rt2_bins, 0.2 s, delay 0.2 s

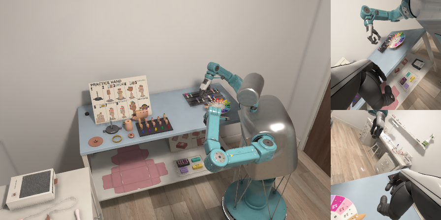R 401 -351 166, 0 0 -100, 67 74 0, 8, tips 17 31 106, 18 63 108, 6 43 74. L 401 -2 165, 1 0 -100, -20 98 -1, 8, tips 18 -31 106, 18 -63 108, 7 -44 74. Base. Camera 578 1288 1221, 5 -81 -58, -100 -5 -2

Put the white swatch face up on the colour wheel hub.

0 117 97 127 128 128 116 234 128 128 128 128 128 128 128 128 128 128 128 128 128 128 128 235 128 128 128 128 128 128 128 128 128 128 128 128
